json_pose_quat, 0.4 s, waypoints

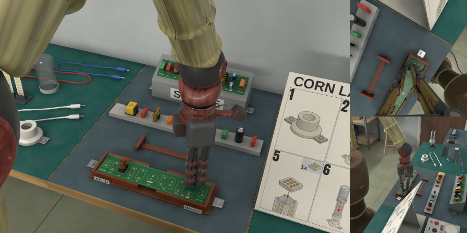R 546 76 911, 0 -1 -100, -73 -68 1, 17. Camera 54 -182 1520, 66 41 -63, 55 -84 2
{"arm": {"position": [0.546, 0.076, 0.911], "rotation": [0.003, 0.917, -0.399, 0.001], "gripper": 0.017}}

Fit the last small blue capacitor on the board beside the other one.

{"arm": {"position": [0.553, 0.080, 0.933], "rotation": [0.005, 0.916, -0.400, 0.002]}}
